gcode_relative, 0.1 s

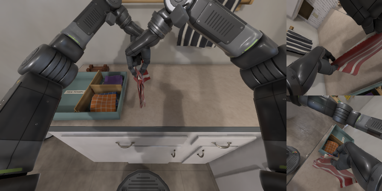R 405 14 242, -1 -1 -100, 0 100 -1, 0, tips 15 41 123, 21 55 125, 6 45 63, -10 43 56, -22 42 51. L 589 13 242, 17 0 -99, 1 100 0, 0, tips 16 -40 123, 18 -54 124, 7 -45 63, -10 -43 56, -22 -42 51. Base. Head 0 42. Camera 93 -4 430, 72 0 -70, 0 -100 0

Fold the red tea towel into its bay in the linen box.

T1 G91 G1 X-0.1 Y0.9 Z-0.1
T2 G91 G1 X0.2 Y1.0 Z-0.1 A-0.1 B0.0 C0.0 S0.0
M100 (base) 2.0 27.9 0.0
